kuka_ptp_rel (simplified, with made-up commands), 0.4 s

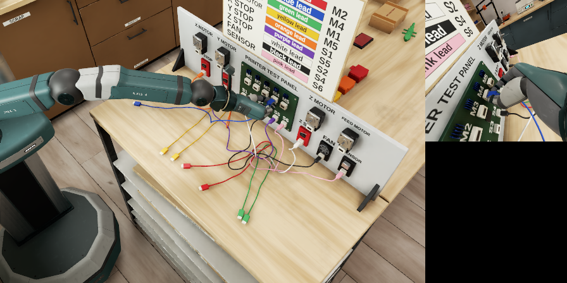R joints -52 69 36 12 86, 590 722 154, -4 92 -40, 97 -5 -22, 2, tips 14 34 124, 16 58 126, 6 45 63. Torso joints 610. Base. Camera 1076 29 1009, -46 42 -78, 69 73 -1

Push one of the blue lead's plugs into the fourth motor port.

PTP_REL {A1 -0.04, A2 -0.54, A3 1.56, A4 -2.13, A5 -1.49}
GRIP(0.0)
